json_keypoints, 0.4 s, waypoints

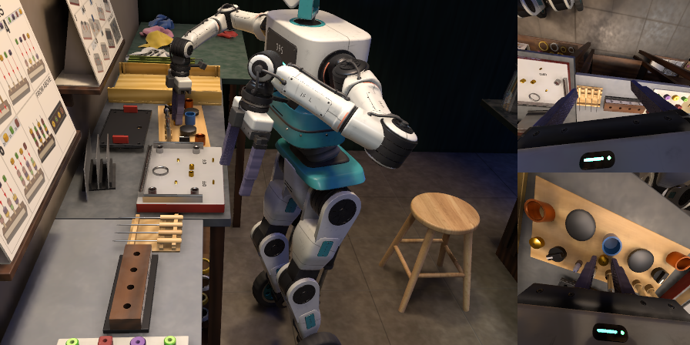R 364 -355 31, 8 1 -100, -6 100 1, 35. L 397 351 212, 21 0 -98, 0 100 0, 128. Base. Camera 746 1279 806, -35 -79 -51, -93 37 7
{"right": {"points": [354.4, -356.1, 150.3, 365.8, -382.4, 30.5, 362.7, -327.4, 30.8]}, "left": {"points": [370.9, 351.0, 329.4, 396.6, 425.0, 212.2, 396.5, 277.0, 212.1]}, "base": [0.0, 0.0, 0.000]}

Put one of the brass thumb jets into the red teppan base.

{"right": {"points": [354.2, -356.0, 141.7, 365.0, -364.8, 22.1, 363.9, -344.8, 22.2]}, "left": {"points": [370.7, 351.0, 329.4, 396.4, 425.1, 212.2, 396.3, 277.1, 212.1]}}
